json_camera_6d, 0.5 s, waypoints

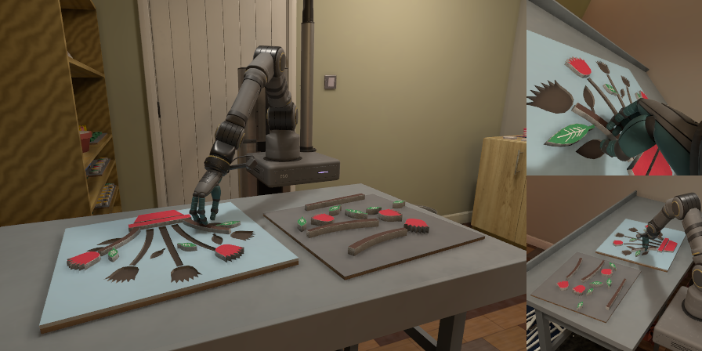R -134 103 799, 1 97 24, -57 20 -79, 17, tips 12 25 104, 18 55 106, 3 54 105. Base. Camera 329, -2 -97 -24
{"arm": {"position": [-0.134, 0.103, 0.799], "rotation": [0.819, 0.124, -0.561, -0.574, 0.202, -0.794], "gripper": 0.017, "thumb": [0.012, 0.025, 0.104], "index": [0.018, 0.055, 0.106], "middle": [0.003, 0.054, 0.105]}, "base": [0.000, 0.000, 0.000]}

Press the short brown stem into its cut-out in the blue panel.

{"arm": {"position": [-0.133, 0.108, 0.801], "rotation": [0.819, 0.128, -0.559, -0.573, 0.210, -0.792], "gripper": 0.017, "thumb": [0.013, 0.025, 0.104], "index": [0.018, 0.055, 0.106], "middle": [0.003, 0.054, 0.105]}, "base": [0.000, 0.000, 0.000]}
